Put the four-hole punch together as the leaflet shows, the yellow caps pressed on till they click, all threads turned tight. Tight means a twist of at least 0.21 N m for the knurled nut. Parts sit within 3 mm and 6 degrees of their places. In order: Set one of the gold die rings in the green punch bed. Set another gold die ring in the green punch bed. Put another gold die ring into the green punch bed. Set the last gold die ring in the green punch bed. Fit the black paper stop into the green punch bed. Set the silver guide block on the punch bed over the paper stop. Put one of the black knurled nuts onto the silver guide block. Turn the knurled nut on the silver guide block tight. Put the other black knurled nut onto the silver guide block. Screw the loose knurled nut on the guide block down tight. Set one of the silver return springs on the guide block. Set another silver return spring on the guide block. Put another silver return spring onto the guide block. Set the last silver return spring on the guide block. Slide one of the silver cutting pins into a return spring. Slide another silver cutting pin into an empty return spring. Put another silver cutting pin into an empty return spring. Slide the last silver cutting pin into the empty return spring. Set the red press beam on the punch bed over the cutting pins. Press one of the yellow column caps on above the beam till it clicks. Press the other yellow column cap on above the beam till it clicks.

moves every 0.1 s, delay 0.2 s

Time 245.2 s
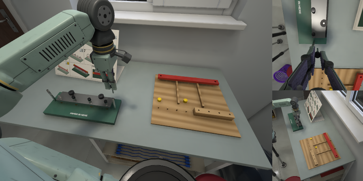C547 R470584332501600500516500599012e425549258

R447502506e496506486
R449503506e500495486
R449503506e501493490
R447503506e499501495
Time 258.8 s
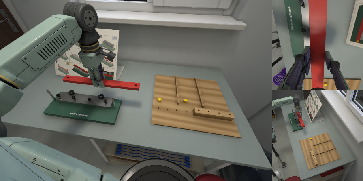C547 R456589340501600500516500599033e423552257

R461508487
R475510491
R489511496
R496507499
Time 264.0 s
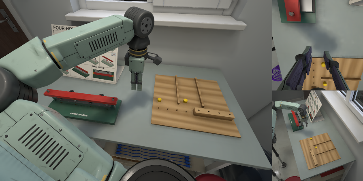C547 R508593341499600500516500599030e438543285

R547525505
R538533504
R526538502
R513533501
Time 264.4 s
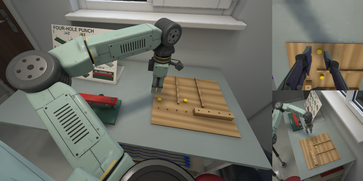C547 R529605343499600500516501599030e448548301

R504523501
R500511500
hold
hold
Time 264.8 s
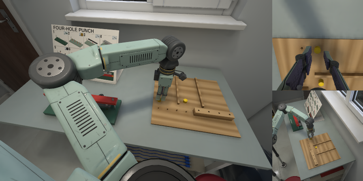C547 R532614343500600500516500599030e450552305

R499500501
hold
hold
hold
R500506499
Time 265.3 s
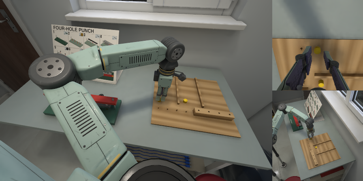C547 R532614343500600500516500599030e450552304

R500511499
R499513500
R500513500
R500510500
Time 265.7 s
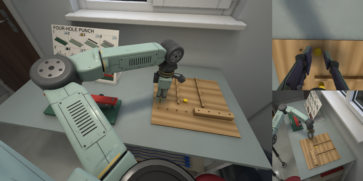C547 R531618343500600500516500599030e449554305

R500506500
hold
hold
R500500500500500500479
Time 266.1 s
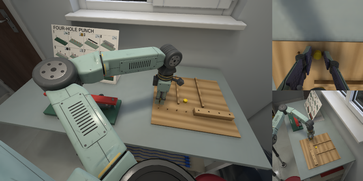C547 R531621343500600500516500599030e449555305

hold
hold
hold
hold
hold
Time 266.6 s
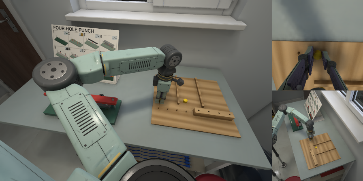C547 R531621343500600500516500599018e449555305

hold
hold
hold
hold
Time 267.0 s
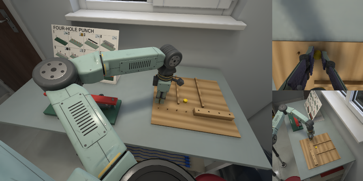C547 R531621343500600500516500599018e449555305

R500491500
R499479500
R497467499
R494458498
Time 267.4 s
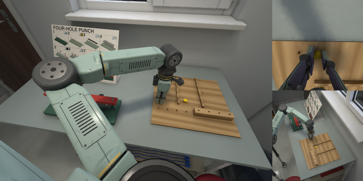C547 R531618343500600500516500599017e449553304

R487455497
R479456495
R470462492
R463470489
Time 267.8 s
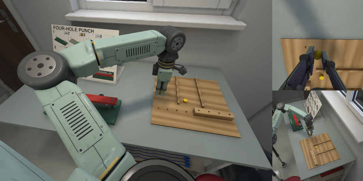C547 R527600342500600500516500599017e446546298

R456480488
R453489487
R451496487
R450500486
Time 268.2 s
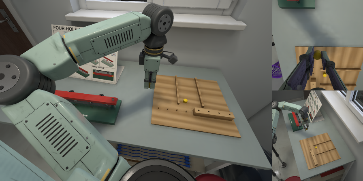C547 R510588337500600501516499599017e436546284

R450503486
R452505487e483505459
R455509488e487498456
R462513489e490503465
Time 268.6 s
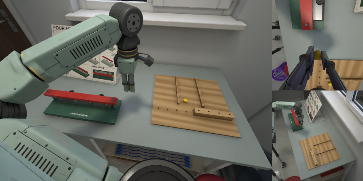C547 R489588331501600500516500599017e426551267

R476515494
R490514498
R498509500
hold
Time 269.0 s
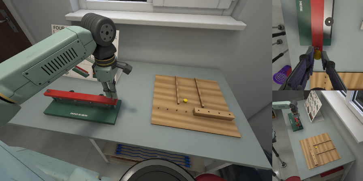C547 R475594328500600500516500599017e423554257

hold
R500500500
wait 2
R500501500
R500503500
R500504500
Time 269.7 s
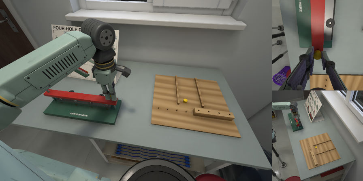C547 R475595328500600500516500599017e423554257

R500505500
R500505500
R500505500
R500505500
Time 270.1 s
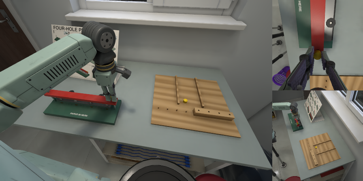C547 R475597328500600500516500599017e422555257

R500505500
R500505500
R500505500
R500504500
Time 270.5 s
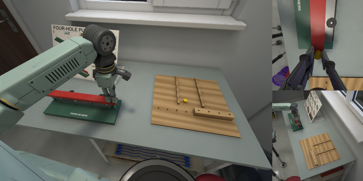C547 R475600328500600500516500599017e422556257

R500507500
hold
R500507500
hold
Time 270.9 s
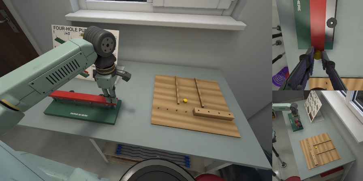C547 R475600328500600500516500599017e422556257

hold
R500502500
R500498500
R500497500
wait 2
R500498500500500500511
R500500500
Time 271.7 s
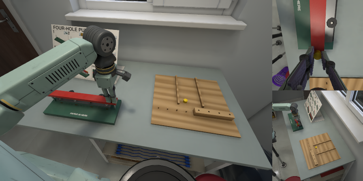C547 R475600328500600500516500599017e422556256

hold
hold
hold
hold
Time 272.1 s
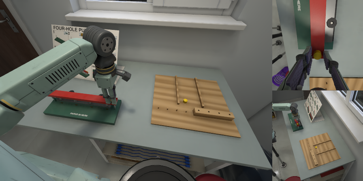C547 R475600328500600500516500599029e422556256

hold
R501491500
R504481500500500500503
R518477503
R532478506
R544483507
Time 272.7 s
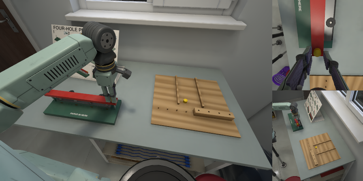C547 R476594328500600500516500599032e424552259

R550489507
R553493508
R553496509e523495544
R554498508e525499546
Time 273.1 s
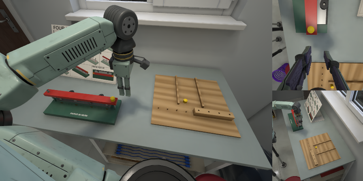C547 R499588331499600500516500599032e432544274

R552499508
R553500508
R552502508e533498538
R552504509e536507541
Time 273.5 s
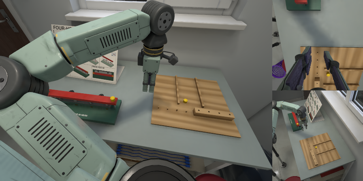C547 R519587334499600500516500599032e444541292

R552507509e538505537
R552511508
R550516508
R545524507e535515528
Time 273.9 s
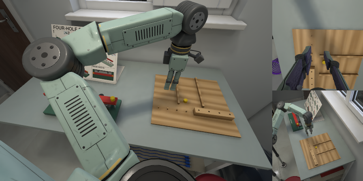C547 R543589338499600499516501599032e462542308

R539531507e531527528
R529539505e522526521
R519542503e513520513
R509535502e505517508
